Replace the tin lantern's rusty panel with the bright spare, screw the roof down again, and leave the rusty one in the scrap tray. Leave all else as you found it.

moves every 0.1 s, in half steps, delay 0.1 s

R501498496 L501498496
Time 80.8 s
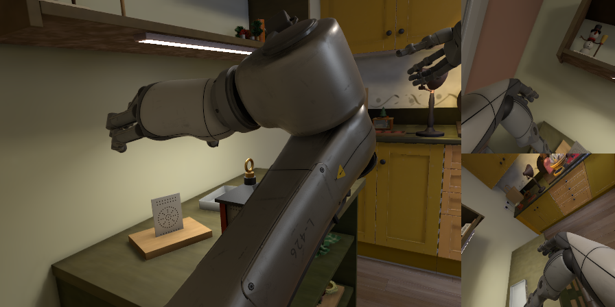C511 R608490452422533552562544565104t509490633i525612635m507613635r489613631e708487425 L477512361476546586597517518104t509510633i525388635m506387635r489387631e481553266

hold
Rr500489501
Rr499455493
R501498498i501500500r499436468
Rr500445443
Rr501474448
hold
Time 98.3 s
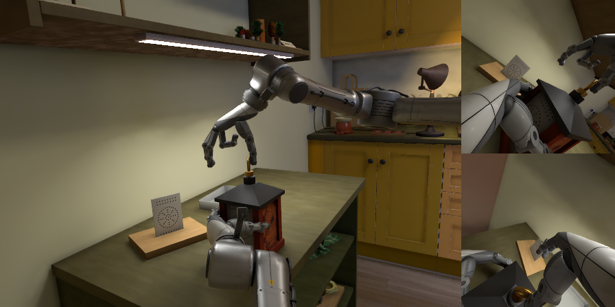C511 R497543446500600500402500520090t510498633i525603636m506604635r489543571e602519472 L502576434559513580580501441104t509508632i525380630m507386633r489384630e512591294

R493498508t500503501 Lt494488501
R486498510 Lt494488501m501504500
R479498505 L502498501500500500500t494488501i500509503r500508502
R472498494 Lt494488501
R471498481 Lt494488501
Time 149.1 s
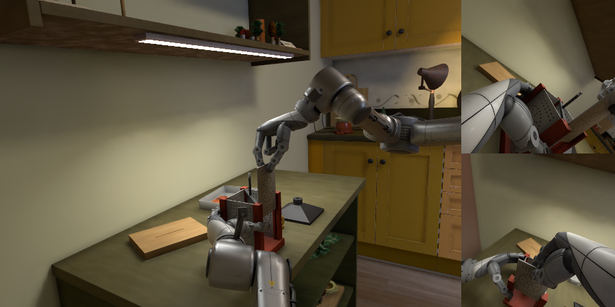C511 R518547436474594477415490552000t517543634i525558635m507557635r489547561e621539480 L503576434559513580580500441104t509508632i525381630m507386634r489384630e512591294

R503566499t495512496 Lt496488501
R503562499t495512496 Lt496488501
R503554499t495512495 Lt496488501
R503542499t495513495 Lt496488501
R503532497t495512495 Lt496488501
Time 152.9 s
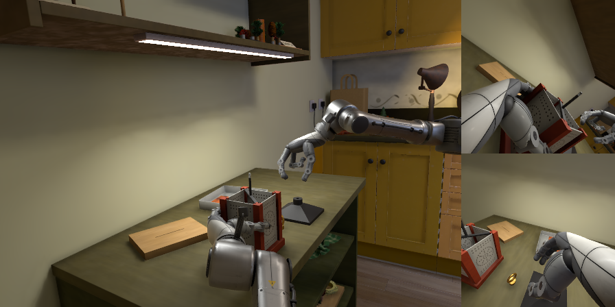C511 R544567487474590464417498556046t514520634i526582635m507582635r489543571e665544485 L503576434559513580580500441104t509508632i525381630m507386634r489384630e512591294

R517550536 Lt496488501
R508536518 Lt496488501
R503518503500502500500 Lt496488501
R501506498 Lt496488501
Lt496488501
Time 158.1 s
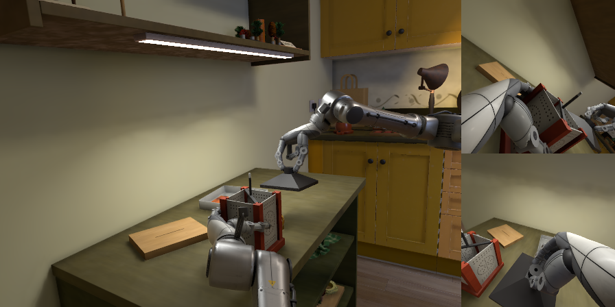C511 R539557484475590465417498556021t515531634i525568635m507568635r489546561e658539486 L503576434559513580580500441104t509508632i525381630m507386634r489384630e512591294

R453418431504496500500t500520494 Lt495488501
R450422426t500520494 Lt495488501
R447428423502498501500t500520494 Lt495488501
R444438420504498501500t500520494 Lt495488501
R441446417504498501500t500520494e413468483 Lt495488501
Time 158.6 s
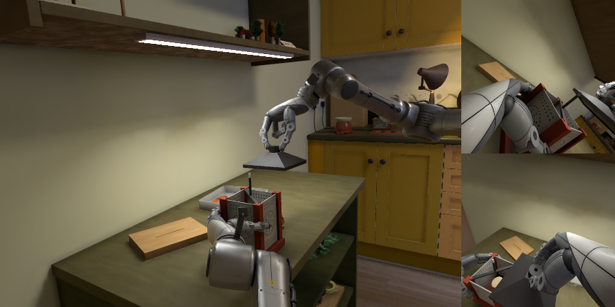C511 R526537466476591468416497554021t515531634i525568635m507568635r489547560e639531486 L503576434559513580580500441104t509508632i525381630m507386634r489384630e512591294

R441462417504498501500t500520494m500493498e412470478 Lt495488501
R441484417504498501500t500520494 Lt495488501
R452516429504498501500t500520494 Lt495488501
R464538448t500520494 Lt495488501
R483552472t500520493 Lt495488501
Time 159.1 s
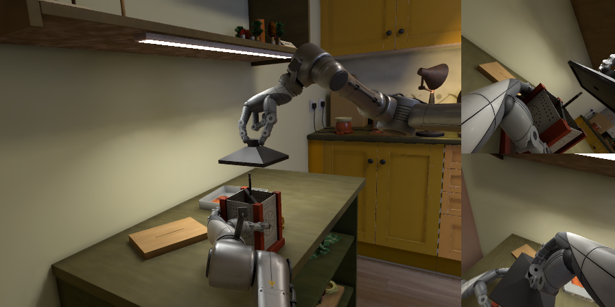C511 R511531446476592471415494553021t515531634i525568635m507568635r489547560e619526481 L503576434559513580580500441104t509509632i525381630m507386634r489384630e512591294

R496550488500500500500t500520493 Lt495488501
R503536497t499520493 Lt495488501
R503518499t499520494 Lt495488501
R503504499t499520494 Lt495488501
Rt499520494 Lt495488501
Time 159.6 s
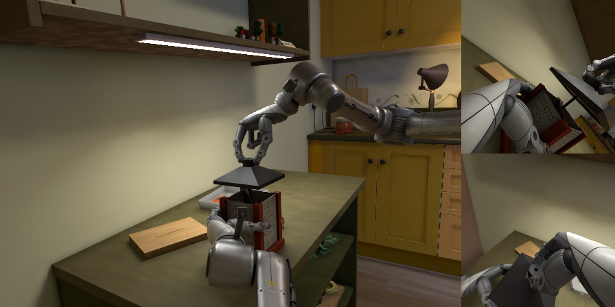C511 R508542443476593471415494552021t515531634i525568635m507568635r489547560e617532479 L503576434559513580580500441104t509508632i525381630m507386634r489384630e512591294

Rt499520494 Lt495488501
Rt499520494 Lt495488501
Rt499520494 Lt495488501
Rt499520494 Lt495488501
R502498501t499520494 Lt495488501
R504498501t499520494 Lt495488501
Rt499520494i499489497 Lt495488501
Rt499520494 Lt495488501
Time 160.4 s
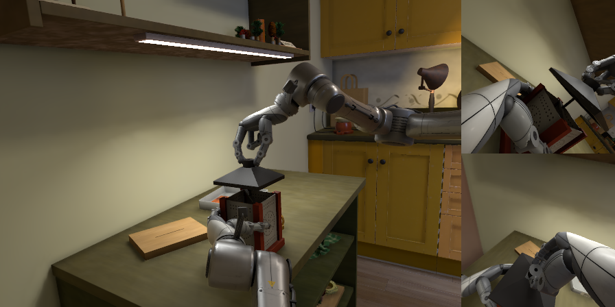C511 R508542443476593471415494552021t515531634i525568635m507568635r489547560e617533479 L503576434559513580580500441104t509508632i525381630m507386634r489384630e512591294

Rt499520494 Lt495488501
Rt499520494 Lt495488501
R503498499t499520494 Lt495488501
R503502499503500499500t499520494 Lt495488501
R501506498504498500500t498519494 Lt495488501
R501512496504498500500t498519494 Lt495488501
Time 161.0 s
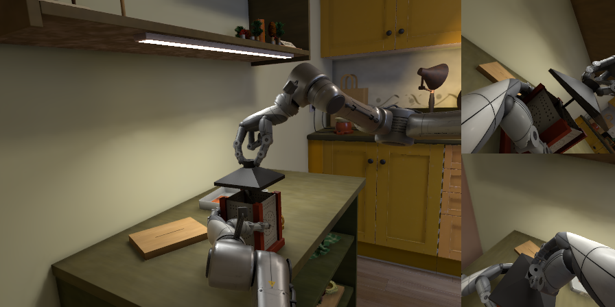C511 R508542443476593472415494552021t515531634i526568635m507568635r489547560e617533479 L503576434559513580580500441104t509508632i525381630m507386634r489384630e512591294

R501518496503498499500t498519494 Lt495488501
R503522497503498499500t498520494 Lt495488501m501505500
R503524499t498520494 Lt495488501
R503524499t498519494 Lt495488501
R503522499t498519494 Lt495488501m500504501
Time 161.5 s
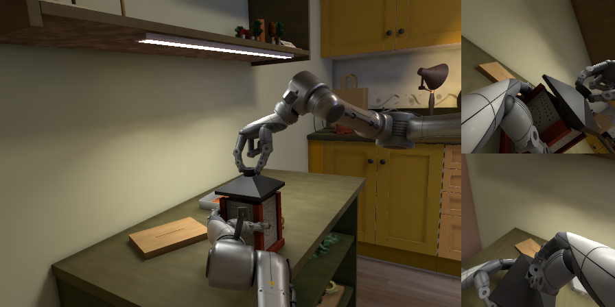C511 R508548443477594474414494551021t515531634i526568635m507568635r489547560e617535479 L503576434559513580580500441104t509509632i525381630m507386634r489384630e512591294

R503518499t498519494 Lt495488501
R503514499t498519494 Lt495488501
R501508498t498519494 Lt495488501
R501504498t499513497i499493498m499496499 Lt495488501
Rt500503500i500498500m500499500 Lt495488501
